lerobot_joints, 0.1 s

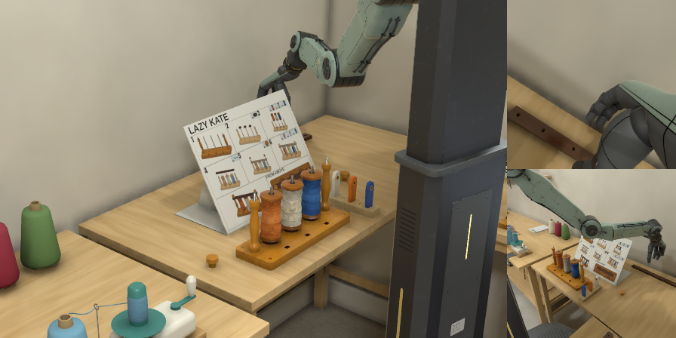R joints 23 40 52 16 -65 -36, 761 -218 136, -9 -5 -99, 98 15 -10, 67, tips 19 14 149, 31 99 150, 8 101 150, -14 48 80. Torso joints 751. Base. Camera -1180 1341 1013, 73 -56 -39, -60 -80 1
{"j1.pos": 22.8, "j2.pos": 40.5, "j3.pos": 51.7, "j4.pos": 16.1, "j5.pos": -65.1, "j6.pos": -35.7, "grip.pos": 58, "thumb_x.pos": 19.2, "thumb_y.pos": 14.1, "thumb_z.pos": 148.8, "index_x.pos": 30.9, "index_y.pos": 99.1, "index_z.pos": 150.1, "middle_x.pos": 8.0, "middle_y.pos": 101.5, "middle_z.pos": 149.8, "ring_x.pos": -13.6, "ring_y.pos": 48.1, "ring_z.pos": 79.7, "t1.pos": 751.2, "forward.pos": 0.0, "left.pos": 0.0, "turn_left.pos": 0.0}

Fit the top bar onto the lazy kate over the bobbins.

{"j1.pos": 25.5, "j2.pos": 43.3, "j3.pos": 45.8, "j4.pos": 23.9, "j5.pos": -60.4, "j6.pos": -43.1, "grip.pos": 43, "thumb_x.pos": 19.2, "thumb_y.pos": 23.1, "thumb_z.pos": 148.8, "index_x.pos": 31.0, "index_y.pos": 88.1, "index_z.pos": 150.1, "middle_x.pos": 8.0, "middle_y.pos": 90.5, "middle_z.pos": 149.8, "ring_x.pos": -13.5, "ring_y.pos": 47.9, "ring_z.pos": 79.9, "t1.pos": 751.2, "forward.pos": 0.0, "left.pos": 0.0, "turn_left.pos": 0.0}
